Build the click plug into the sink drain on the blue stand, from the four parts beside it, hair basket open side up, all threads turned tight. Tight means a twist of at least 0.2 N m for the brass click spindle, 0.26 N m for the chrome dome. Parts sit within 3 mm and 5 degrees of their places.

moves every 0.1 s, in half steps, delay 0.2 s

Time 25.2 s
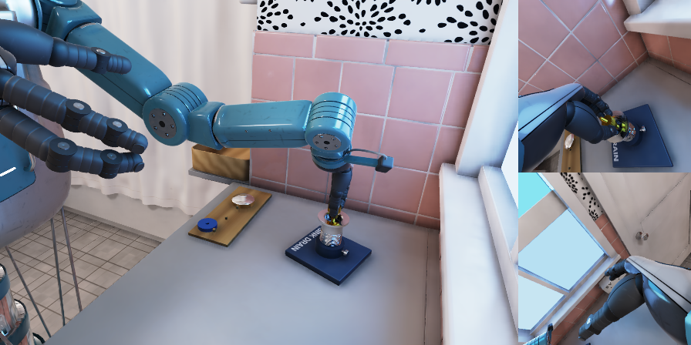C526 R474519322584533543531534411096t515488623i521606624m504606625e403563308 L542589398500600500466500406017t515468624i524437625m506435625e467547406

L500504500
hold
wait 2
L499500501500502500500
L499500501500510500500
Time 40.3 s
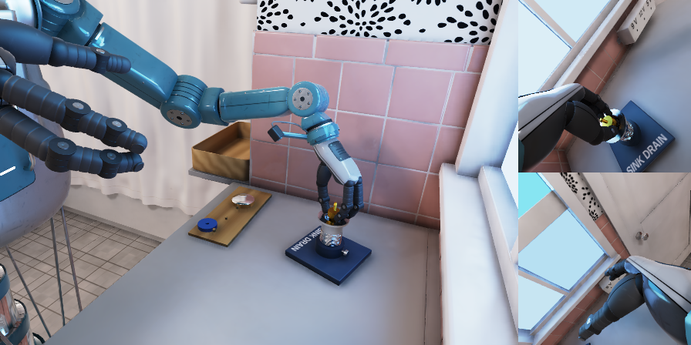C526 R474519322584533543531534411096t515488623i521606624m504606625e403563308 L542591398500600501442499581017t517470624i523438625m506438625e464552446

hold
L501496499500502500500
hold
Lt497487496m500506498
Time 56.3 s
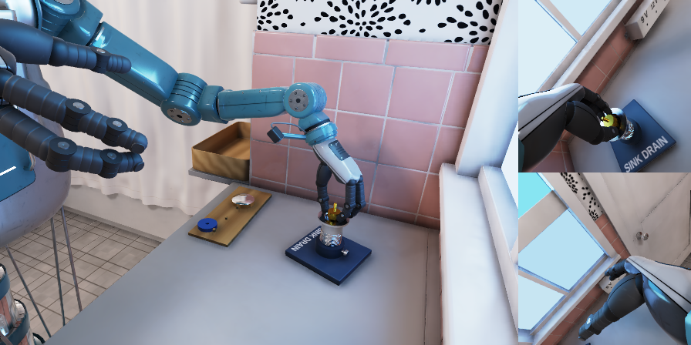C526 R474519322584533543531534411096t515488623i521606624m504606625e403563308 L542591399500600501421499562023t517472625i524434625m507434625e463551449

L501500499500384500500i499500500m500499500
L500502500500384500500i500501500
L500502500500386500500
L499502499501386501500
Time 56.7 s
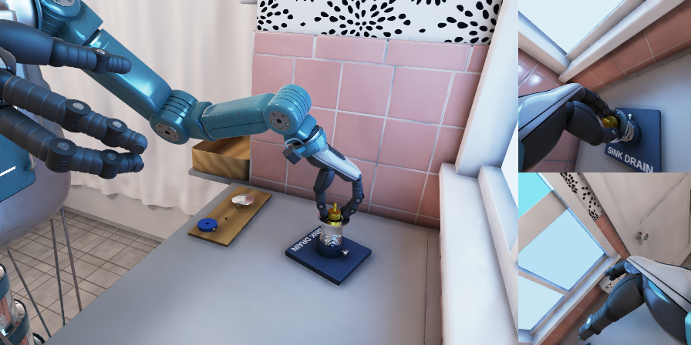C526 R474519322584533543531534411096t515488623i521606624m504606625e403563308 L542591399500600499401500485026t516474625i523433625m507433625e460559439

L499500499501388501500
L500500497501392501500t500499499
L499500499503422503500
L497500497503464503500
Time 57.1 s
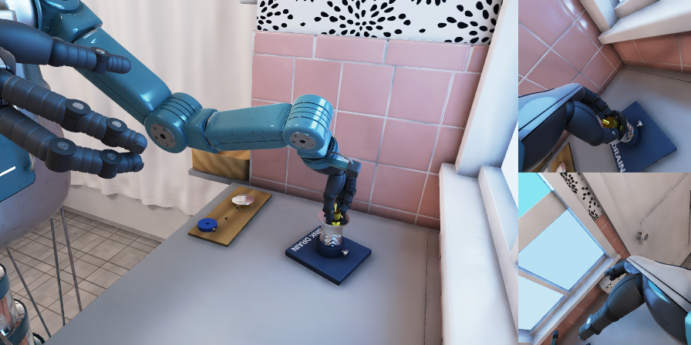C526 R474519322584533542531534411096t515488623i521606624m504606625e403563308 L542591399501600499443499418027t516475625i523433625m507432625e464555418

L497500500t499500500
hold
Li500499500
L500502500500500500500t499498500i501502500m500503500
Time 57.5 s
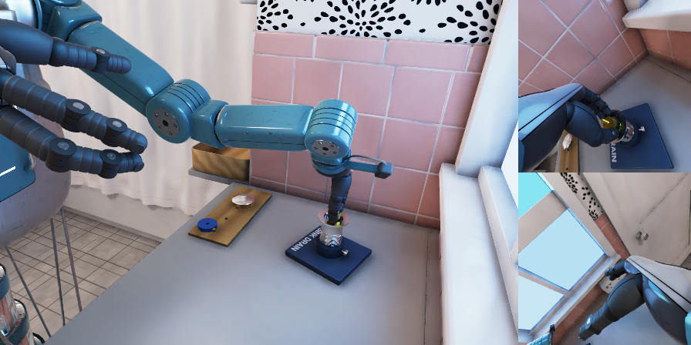C526 R474519322584533543531534411096t515488623i521606624m504606625e403563308 L542591399500600500466500406026t516474624i523433625m507432625e468546408

Lt499496500i501504500m500505500
L499500499500502500500m500505500
Lt500499500i500499500m499500500
L500500500500502500500t500496499i499500500m500501499
L500500500500502500500t501492498i499503499m500503498
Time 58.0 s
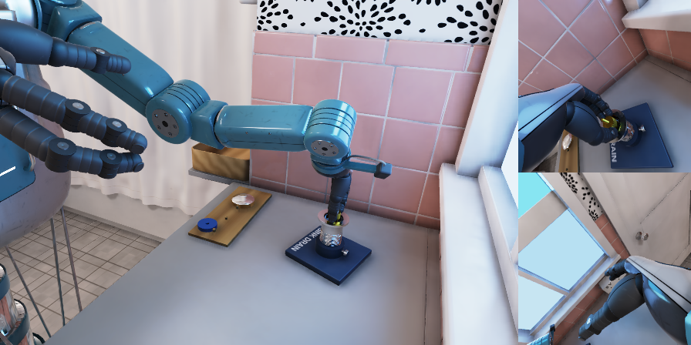C526 R474519322584533543531534411096t515488623i521606624m504606625e403563308 L542591398500600500465500406021t515472624i524437625m507436626e468546408

L501500501500512500500t501488497i499505499m500505498
L501500501500548500500e481542550
L501500501500586500500t501487496i499505498m500506498
L500500503500608500500
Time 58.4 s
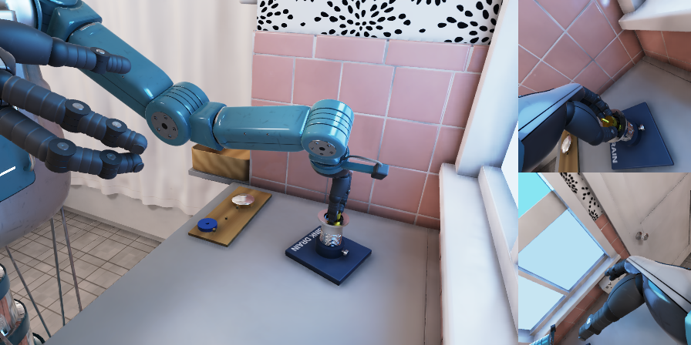C526 R474519322584533543531534411096t515488623i521606624m504606625e403563308 L542591398500600500458500409019t516471624i523437625m506437625e467548409

L500500503500614500500
L501500501500616500500t499487496i500505499
L501500501499616499500e489498604
L500500500497616500500
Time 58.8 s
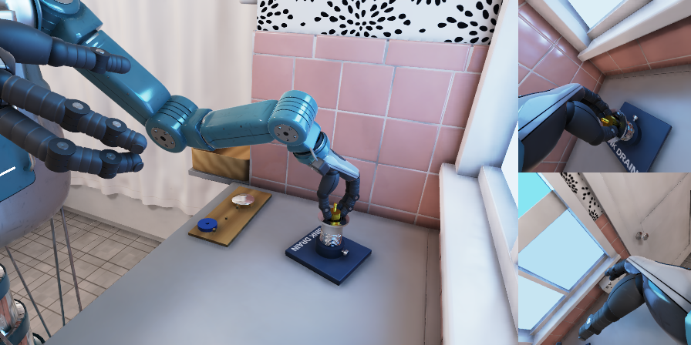C526 R474519322584533543531534412096t515488623i521606624m504606625e403563308 L542591398499600501407500463018t517470624i523437624m506438624e461559428

L500500500499614501500
L500500500499612501500
L501500501497612500500
L501500501497610500500
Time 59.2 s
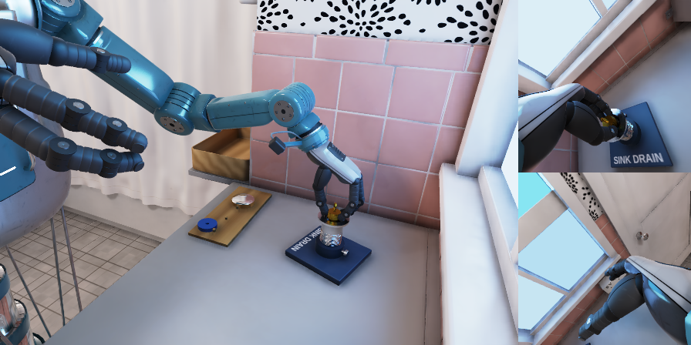C526 R474519322584533543531534411096t515488623i521606624m504606625e403563308 L542591398499600501410499544018t516470624i524437625m507437625e460556446

L501500501497606500500
L500498500499574499500
L500498500499532499500
hold
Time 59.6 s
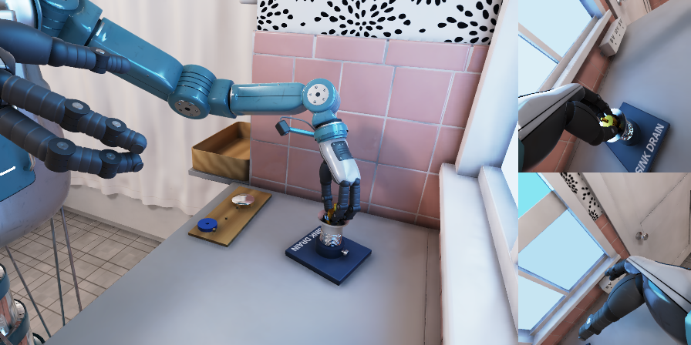C526 R474519322584533543531534411096t515488623i521606624m504606625e403563308 L542591399500600500465500594018t516470624i524437625m507437625e468546445

hold
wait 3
Lt498488497
L501496499
hold
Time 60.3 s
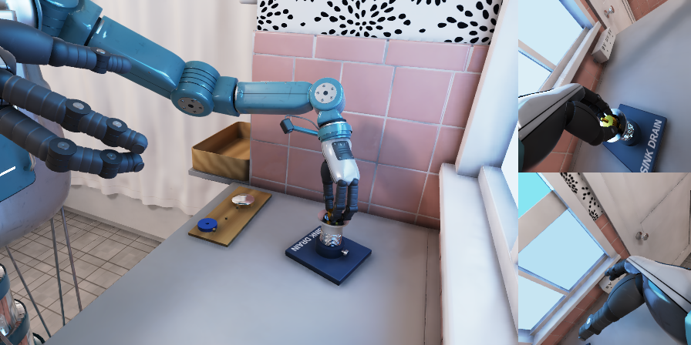C526 R474519322584533543531534411096t515488623i521606624m504606625e403563308 L542591399500600500472500596018t516470624i524437625m507437625e470544443

hold
L500498500500498500500t499493498i499503499m500504499
L500498500500490500500t500499500i500501500m500501500
L500498500501454501500t500501500i500499500m500499500
L500500500501416501500t500501500i500498500m500498500e454552529
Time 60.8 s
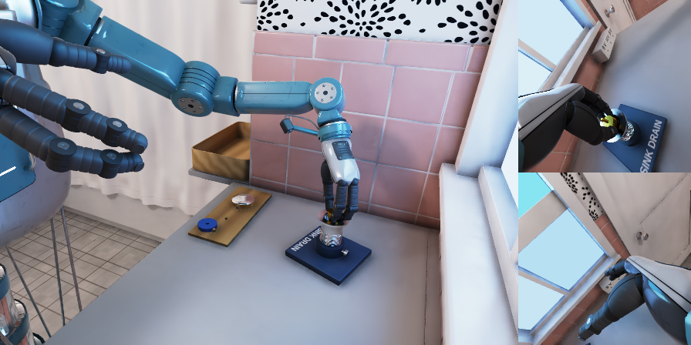C526 R474519322584533543531534411096t515488623i521606624m504606625e403563308 L542591399500600500470500595018t516470624i524437625m507437625e470544443

L500500500500396500500t500501500i500497500m500498500
L500500500499390499500t500501500m500498500e457554496
L499500499499388499500
L500502500500386500500
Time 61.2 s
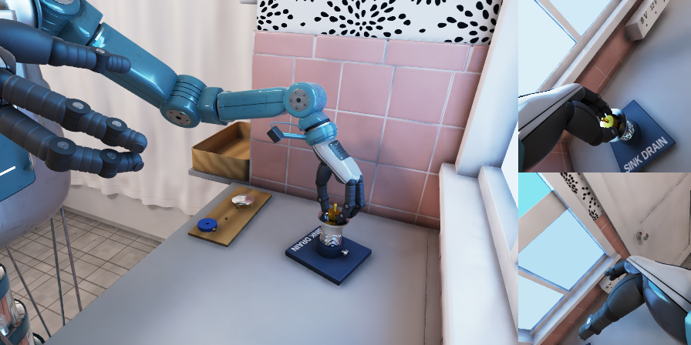C526 R474519322584533543531534411096t515488623i521606624m504606625e403563308 L542591399499600501422499562023t516472624i524434625m507435625e463552448

L500500500500386500500m500499500
L501500499500386500500t500501500i500499500m500499500
L501502499501386501500
L500500497501386501500
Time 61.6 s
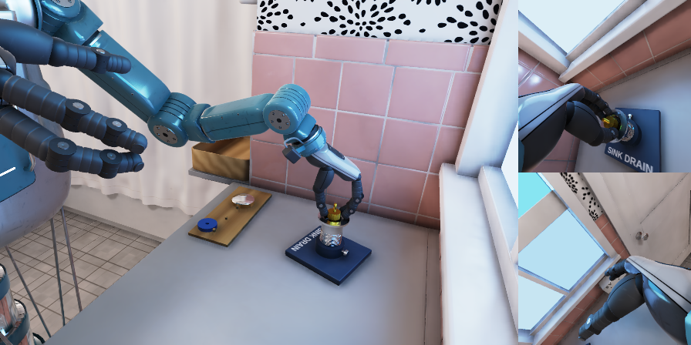C526 R474519322584533543531534411096t515488623i521606624m504606625e403563308 L542591399500600499401500485025t515473624i524434625m507433625e459560438

L499500499504388501500e535448399
L499500499503392503500
L499500499501422501500
L497500497503464500500
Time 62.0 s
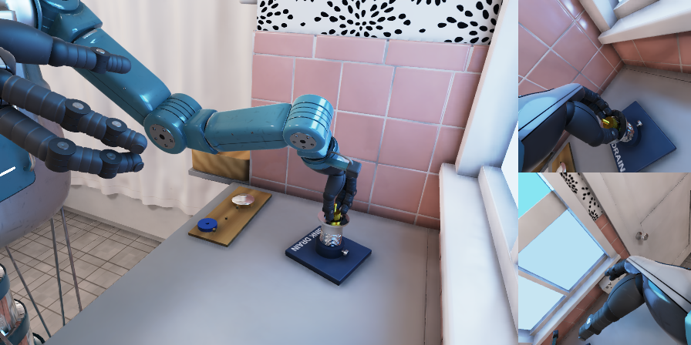C526 R474519322584533542531534411096t515488623i521606624m504606625e403563308 L542591399500600499443500418026t515474624i524433625m507433625e464555417

hold
L499500501500500500500m500499500
hold
L500500500
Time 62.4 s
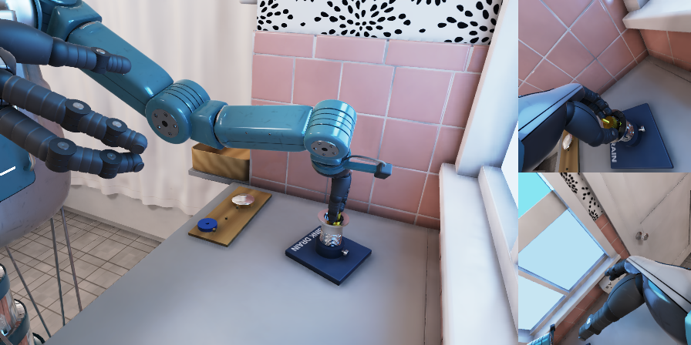C526 R474519322584533543531534411096t515488623i521606624m504606625e403563308 L542591398500600500466500406026t515474624i524433625m507433625e468546408

Lt500497500i499503500m500503500
L501500501t500495500i499504500m500505500
Li500504500
L500500503500502500500t500499500i500499500m499500500
Lt500495498i500501499m500501499
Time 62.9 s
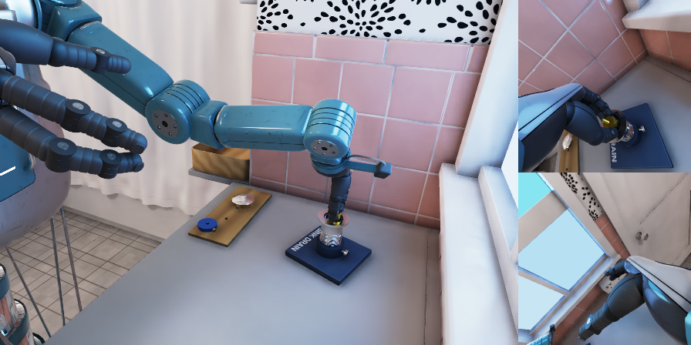C526 R474519322584533543531534411096t515488623i521606624m504606625e403563308 L542591398500600500466500406022t515472625i524436625m507435625e468546408

L501500501500502500500t501489497i499503499m500503498
L500500500500512500500t501485496i499506499m500505498
L501500501500548500500
L502500504500586500500m499505498e469562583
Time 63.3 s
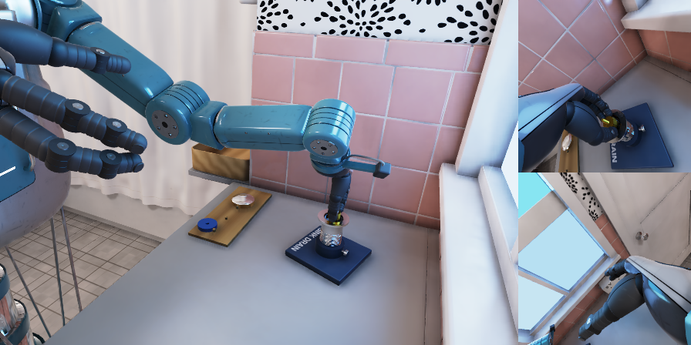C526 R474519322584533543531534411096t515488623i521606624m504606625e403563308 L542591398500600500464500407019t516471624i523437625m507437624e468547409

L500500503500608500500i499505498m500506498
L500500503500614500500t500486496
L500500503500616500500m500504499
L500500503500616500500i500505499
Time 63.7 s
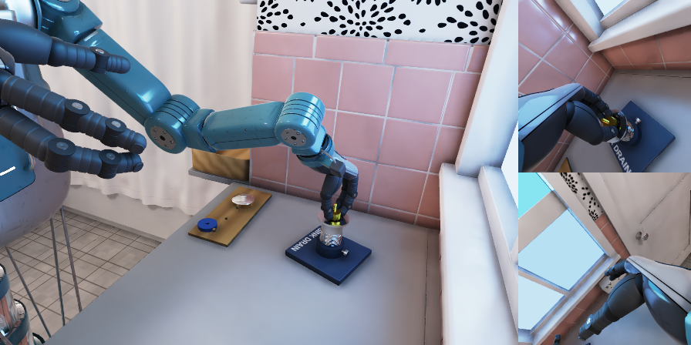C526 R474519322584533543531534412096t515488623i521606624m504606625e403563308 L542591398500600500417500445018t516471624i523438625m506438624e462557422

L501500501499616499500
L501500501499616499500
L501500501499612501500
L501500501499610501500
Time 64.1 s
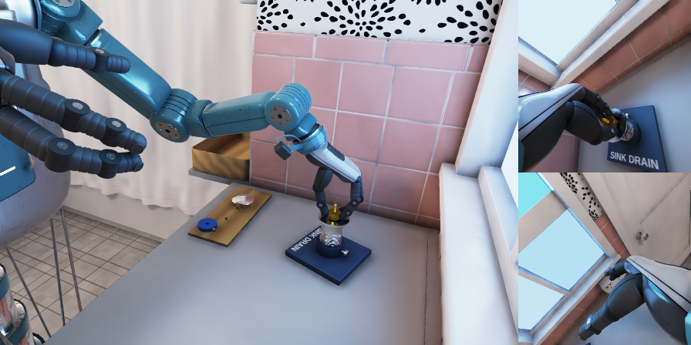C526 R474519322584533543531534412096t515488623i521606624m504606625e403563308 L542591398500600501403500525018t516470624i524437625m506437624e459558442

L501500501497610500500
L501500501497608500500
L501498501499574499500
L500498500499532499500
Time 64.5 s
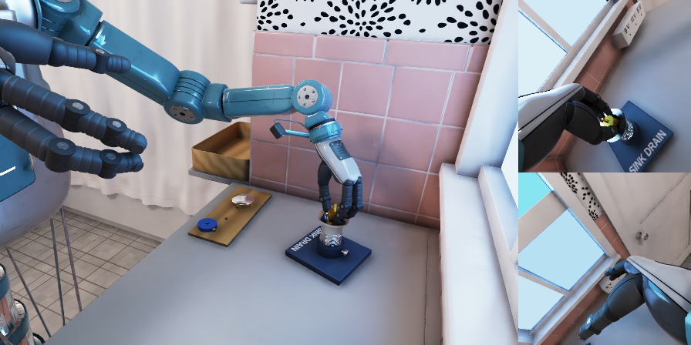C526 R474519322584533543531534411096t515488623i521606624m504606625e403563308 L542591399500600501450499587018t517470624i524437625m506437625e465550447

Lt498488496i499506498m500505498
hold
hold
L501498501500498500500t499493498i499504499m500503499
